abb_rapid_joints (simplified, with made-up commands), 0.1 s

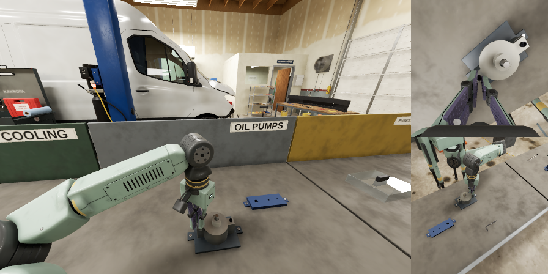R joints -59 105 62 126 60 103 148, 551 -49 72, -1 0 -100, -67 -74 1, 8. Torso joints 575. Base. Camera 247 -16 465, 92 -16 -35, -17 -98 0
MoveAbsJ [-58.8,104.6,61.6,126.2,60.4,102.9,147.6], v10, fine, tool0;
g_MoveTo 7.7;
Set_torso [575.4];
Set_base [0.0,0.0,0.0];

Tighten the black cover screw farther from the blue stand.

MoveAbsJ [-57.1,101.3,60.0,126.5,62.1,106.0,162.8], v150, fine, tool0;
g_MoveTo 0.0;
Set_base [-0.1,0.0,0.0];
